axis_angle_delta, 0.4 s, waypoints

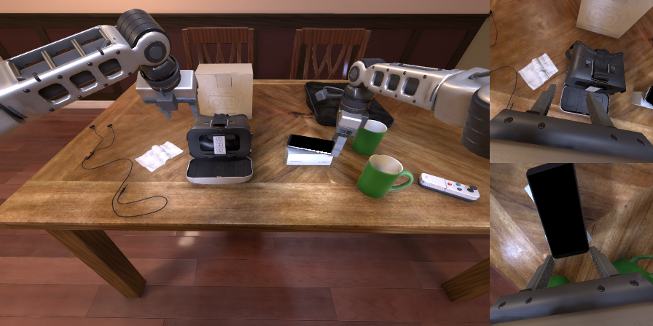R 620 -281 77, 2 4 -100, 93 -36 1, 69. L 599 149 198, 50 1 -87, 1 -100 0, 58. Head -1 42. Camera 124 -1 448, 75 -1 -66, -1 -100 0

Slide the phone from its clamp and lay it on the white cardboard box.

right position: 0.1 0.2 -1.5; rotation: 0.95 0.31 0.04 0.4; gripper: 5.9
left position: 0.0 0.0 0.0
head: 0.2 -0.1
